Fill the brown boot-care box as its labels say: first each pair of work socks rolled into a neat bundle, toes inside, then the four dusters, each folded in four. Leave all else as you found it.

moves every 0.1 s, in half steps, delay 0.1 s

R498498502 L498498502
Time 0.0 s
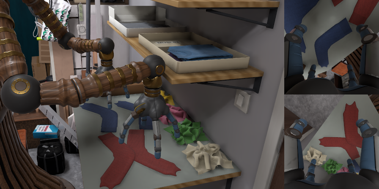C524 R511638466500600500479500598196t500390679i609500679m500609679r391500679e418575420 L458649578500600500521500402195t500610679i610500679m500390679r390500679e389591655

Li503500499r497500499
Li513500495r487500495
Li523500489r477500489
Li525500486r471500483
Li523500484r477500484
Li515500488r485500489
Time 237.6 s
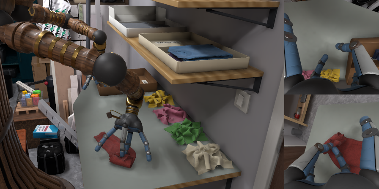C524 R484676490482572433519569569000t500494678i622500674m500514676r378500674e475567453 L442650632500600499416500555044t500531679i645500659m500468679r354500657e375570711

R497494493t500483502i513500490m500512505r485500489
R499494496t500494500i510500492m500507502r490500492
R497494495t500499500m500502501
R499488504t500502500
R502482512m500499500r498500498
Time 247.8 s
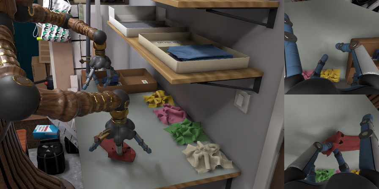C524 R481671491500598522500478598002t500491679i625500673m500513680r376500674e427564394 L443650632500600500416500555044t500531679i645500659m500468679r354500657e375570711

R494488529476484498500
R494490529474482496500
R494492529474482496500
R494494527474484496500
R492496527474484496500
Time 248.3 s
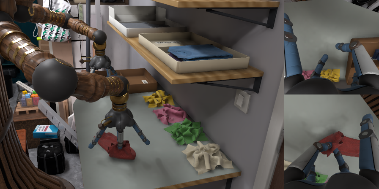C524 R480669498501600498484502599002t500491679i625500673m499513680r376500674e448558408 L442650632500600500416500555044t500531679i645500659m500468679r354500657e375570711

R492498529475484494500
R492500527475484492500
R492502525475484492500m501456465e559492582
R490504525477484492500
R490506523477484492500
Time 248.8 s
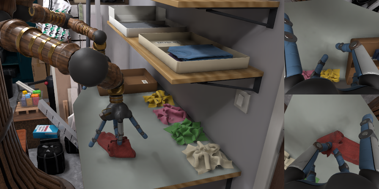C524 R479669505509596475470526592002t500491679i625500673m499513680r376500674e465556428 L442650632500600500416500555044t500531679i645500659m500468679r354500657e375570711

R493510521475482490500
R493510519475482490500
R491512517477484489500
R492514515477484489500
R492514511478484487500
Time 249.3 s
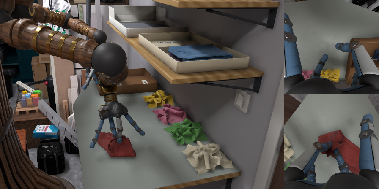C524 R478671510522587457460549578002t500491679i625500673m499513680r376500674e475558451 L442650632500600500416500555044t500531679i645500659m500468679r354500657e375570711

R493516509478484487500
R493518505480484487500
R495516503482484487500
R496510501487490490500
hold
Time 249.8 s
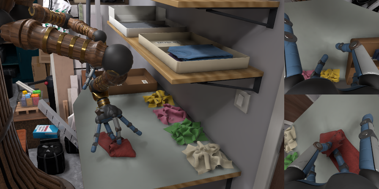C524 R477676512540574445456568559002t500491679i625500673m498513680r376500674e479564471 L442650632500600499416500555044t500531679i645500659m500468679r354500657e375570711

hold
R499498496
hold
hold
R498500498
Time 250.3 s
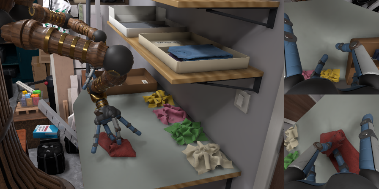C524 R477676512542572444457570557002t500491679i626500673m498513680r376500674e480565473 L442650632500600499416500555044t500531679i645500659m500468679r354500657e375570711

R499500496
hold
hold
R498500498
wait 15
R496500501e503496509
R493500505
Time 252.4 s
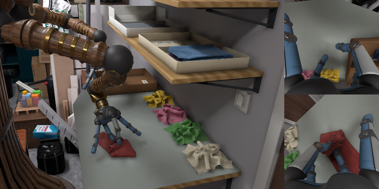C524 R477676512542572444457570557002t500491679i626500673m498513680r376500674e480565473 L442650632500600499416500555044t500531679i645500659m500468679r354500657e375570711

R493500507
R493500507
hold
hold
hold
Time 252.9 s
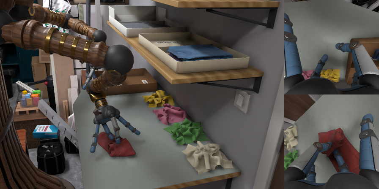C524 R475676514542572444457570557002t500491679i626500673m498513680r376500674e480566475 L442650632500600499416500555044t500531679i645500659m500468679r354500657e375570711

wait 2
R499498496i504500497m502457466r494500496
R501496494t500520485i505500496m502468476
R501494494t500501495i513500491m502491491r488500492
R501494496t500487500i521500484m502508498r481500486
R501496496t500487500m502512500
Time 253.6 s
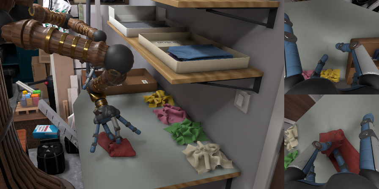C524 R476676513542572444457570557004t500489678i630500671m498512678r370500670e480565475 L442650632500600499416500555044t500531679i645500659m500468679r354500657e375570711

R501496494t500487501i511500491m502513502r490500492
R501494494t500494500i504500496m500508501r495500496
R501494494t500499500m500502500r496500496
R501496494t500502500m500499500
R501494496i504500496r496500497
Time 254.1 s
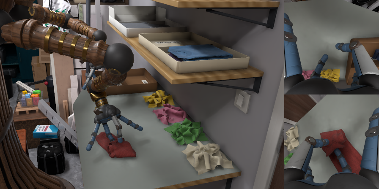C524 R476674512542572444457570557029t500476679i642500661m500524678r357500660e480564473 L442650632500600499416500555044t500531679i645500659m500468679r354500657e375570711

R496490501i503500497r495500496
R491488507r496500496
R491486509r499500499
R491486509i503500497
R491486509i503500497r497500497
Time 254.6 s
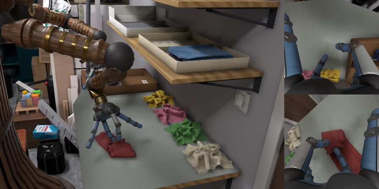C524 R475671514542572444457570557026t500477679i641500662m500523679r356500659e480563474 L442650632500600499416500555044t500531679i645500659m500468679r354500657e375570711

R491486509i503500497r497500497
Ri503500497
Ri503500497
Ri503500497
hold
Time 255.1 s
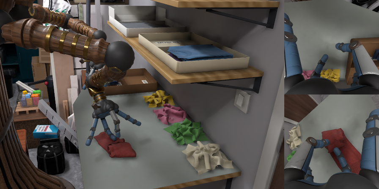C524 R474669516542572444457570557026t500477679i638500665m500523679r356500660e481562475 L442650632500600499416500555044t500531679i645500659m500468679r354500657e375570711

Ri505500496
R498496498504500503500t500496500i506500495m500504500
R501490494511502508500t500490500m500510500
R503484490516502513500t500486500i505500496m500515500
R504484488520502513500t500489500i505500496m500512500
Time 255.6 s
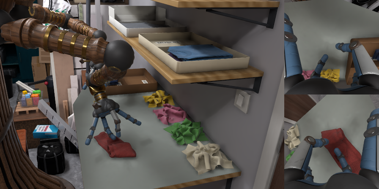C524 R474668515539576448455565561038t500471679i640500663m500528678r356500660e480561471 L442650633500600499416500555044t500531679i645500659m500468679r354500657e375570711

R504484486522502515500
R506484487522502515500i504500496
R506484487524504516500i503500497
R504486484526504518500e471468413
R507488483525502520500e465472412
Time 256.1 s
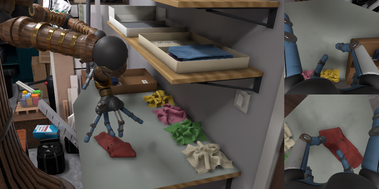C524 R475665513525590465448543574056t500463679i645500658m500538679r356500660e476553450 L442650632500600499416500554044t500531679i645500659m500468679r354500657e374570711

R507492481527502520500e455484406
R509494479530504519500e448490403
R509496479532506519500
R509498479532506519500
R508500477532504519500
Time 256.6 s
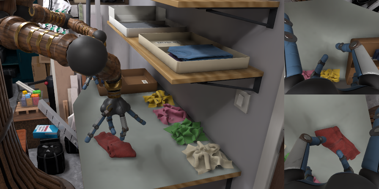C524 R477663509506599490446512583056t500463679i646500657m500538679r356500660e463548424 L442650632500600499416500555044t500531679i645500659m500468679r354500657e374570711

R510502477532504519500
R510502477532506519500
R510502477532506517500
R510504477530506517500
R510506477528506516500e452536467
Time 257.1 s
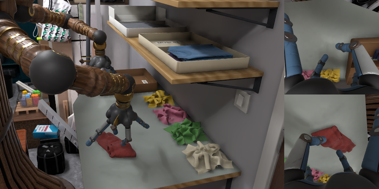C524 R480664504491598517450480584056t500463679i646500657m500538679r356500660e445553405 L442650632500600499416500555044t500531679i645500659m500468679r354500657e375570711

R509506479526504514500e457538473
R509506479525504512500e461544480
R507508481522504513500
R507510481522504513500
R507512483521504511500
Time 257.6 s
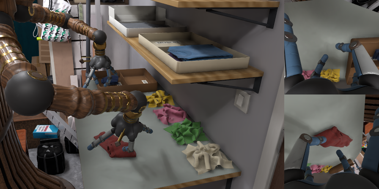C524 R482665499479589541458454578056t500463679i646500657m500538679r356500660e433564397 L442650632500600499416500555044t500531679i645500659m500468679r354500657e375570711

R504508484517502511500
R501504492509502505500
hold
hold
R498498502
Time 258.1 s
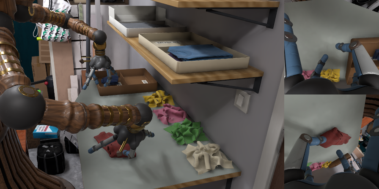C524 R483667496473581553464441572056t500463679i646500657m500538679r356500660e427573396 L443650632500600500416500555044t500531679i645500659m500468679r354500657e375570711

hold
hold
R498498502
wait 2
R495498509490502497500t500498500m500501500
R489498517481504491500t500493500m500507500e529460506
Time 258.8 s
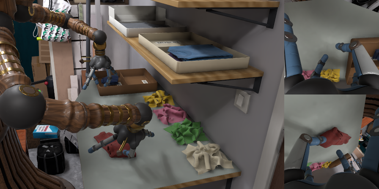C524 R483667496474582552464442573056t500462679i646500657m500538679r356500660e427573396 L442650632500600500416500555044t500531679i645500659m500468679r354500657e375570711

R487500520477504489500t500490500m500510500e537450510
R487502520475504488500
R487504520474506488500
R487506520472506488500
R489508521470506485500
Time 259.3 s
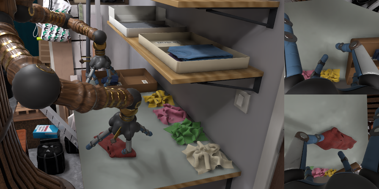C524 R481669501485594532463465586075t500452679i646500657m500547679r356500660e437560399 L442650632500600500416500555044t500531679i645500659m500468679r354500657e375570711

R489512519468506485500
R491518517468506487500e568482561
R494526515469506489500e565494564
R496526512479504491500e547510554
R495524503487502494500e529514537
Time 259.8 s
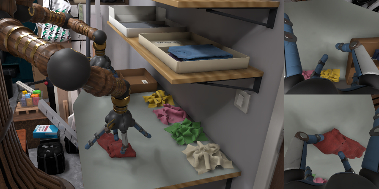C524 R479675505498600504465495594076t500452679i646500657m500548679r356500660e453554413 L443650632500600500416500555044t500531679i645500659m500468679r354500657e375570711

R496522499
R496520497498500500500
R498512500
hold
R498498500
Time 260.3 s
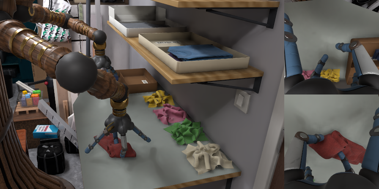C524 R479680505500600500466500594076t500452679i646500657m500548679r356500660e457557418 L442650632500600500416500555044t500531679i645500659m500468679r354500657e375570711

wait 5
Rt500503500m500497500r498500498
Rt500505500m500496500
Rm500496500
Rt500505500m500496500
Rt500505500m500496500
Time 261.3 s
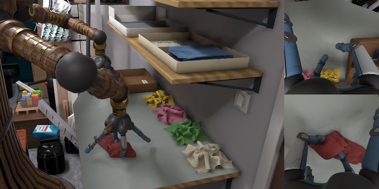C524 R479680505500600500466500594068t500457679i646500657m500544679r357500660e457557418 L442650632500600499416500555044t500531679i645500659m500468679r354500657e375570711

Rt500505500m500496500
Rt500505500m500496500
Rt500505500m500496500
Rt500505500m500496500
Rt500505500m500495500
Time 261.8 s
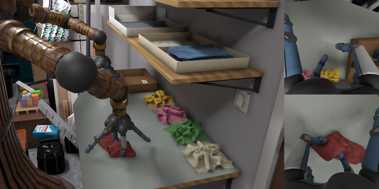C524 R479680505500600500466500594055t500464679i646500657m500539679r357500660e457557418 L442650632500600499416500555044t500531679i645500659m500468679r354500657e375570711

Rt500505500m500495500
Rt500505500m500495500
Rt500505500m500495500
Rt500505500m500495500
Rt500505500m500495500
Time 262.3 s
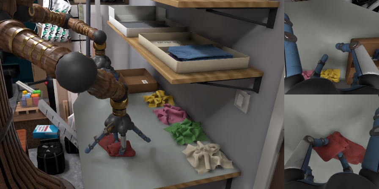C524 R479680505500600500466500594042t500472679i646500657m500533679r357500660e457557418 L442650632500600499416500555044t500531679i645500659m500468679r354500657e375570711

Rt500505500m500495500
Rt500505500m500494500
Rt500506500m500494500
Rt500506500m500494500
Rt500506499m500494499
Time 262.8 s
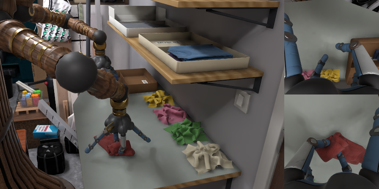C524 R479680505500600500466500594027t500479679i646500657m500526680r357500660e457557418 L442650632500600499416500555044t500531679i645500659m500468679r354500657e375570711

Rt500506499m500493499
Rt500506499m500493499
Rt500505500
Rt500505500m500493499
Rt500506499m500493499
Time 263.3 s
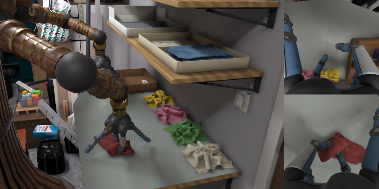C524 R479679505500600500466500594016t500486680i646500657m500521680r357500660e457557418 L442650632500600499416500555044t500531679i645500659m500468679r354500657e375570711

Rt500507499m500495499
R498500500t500509495i499500501m500487493r498500498
Rt500520488i493500506m500470482r501500501
Rt500529479m500457469r504500504
Rt500531478i492500506m500456467r507500506
